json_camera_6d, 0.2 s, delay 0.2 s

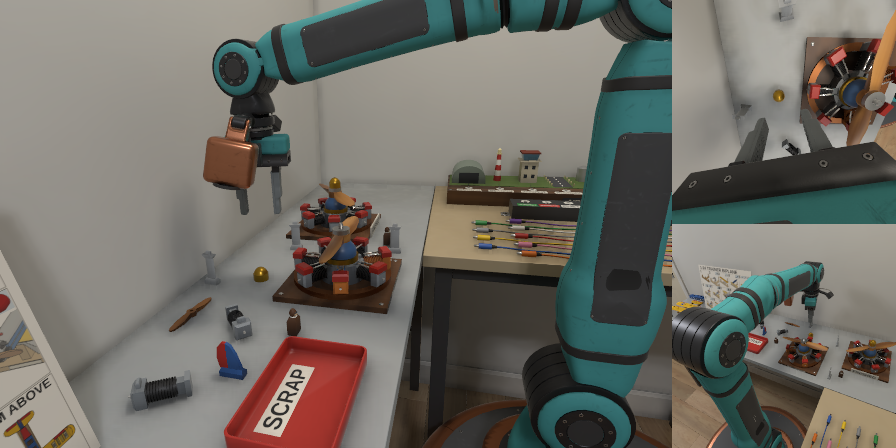R -131 -30 722, 4 94 33, 100 -3 -3, 46. Camera 341, -3 -95 -32
{"arm": {"position": [-0.131, -0.030, 0.722], "rotation": [0.020, -0.327, 0.945, 0.999, -0.027, -0.030], "gripper": 0.046}}

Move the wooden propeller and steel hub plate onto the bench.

{"arm": {"position": [-0.037, -0.056, 0.701], "rotation": [0.183, -0.326, 0.928, 0.982, 0.026, -0.185], "gripper": 0.046}}
